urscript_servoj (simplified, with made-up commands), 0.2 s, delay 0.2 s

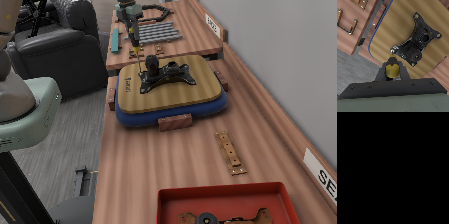R joints -7 32 40 101 -25 56 -162, 449 309 255, 0 0 -100, 63 -77 0, 31. Torso joints 557. Base. Camera 492 -770 624, 4 81 -58, 99 -13 -11
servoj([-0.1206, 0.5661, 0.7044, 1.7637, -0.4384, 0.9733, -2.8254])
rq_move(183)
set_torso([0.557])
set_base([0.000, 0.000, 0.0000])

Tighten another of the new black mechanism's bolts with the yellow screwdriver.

servoj([-0.2727, 0.5180, 0.4910, 1.7615, -0.2947, 0.9368, -1.9904])
rq_move(205)
